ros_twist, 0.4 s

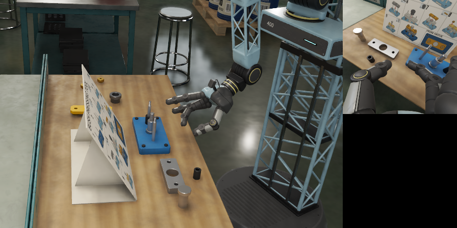R 639 102 118, 80 3 -59, 7 -100 5, 41, tips 0 -34 175, 30 124 157, 0 31 178, -30 125 156. Camera 1528 1166 928, -52 -70 -49, -83 56 9

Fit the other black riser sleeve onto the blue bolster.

twist: {linear: {x: 0.055, y: 0.215, z: -0.053}, angular: {x: 0.00, y: -0.01, z: -0.13}}
gripper: {position: 0.041}
thumb: {thumb_x: 0.000, thumb_y: 0.000, thumb_z: 0.000}
index: {index_x: 0.000, index_y: 0.000, index_z: 0.000}
middle: {middle_x: 0.000, middle_y: 0.000, middle_z: 0.000}
ring: {ring_x: 0.000, ring_y: 0.000, ring_z: 0.000}
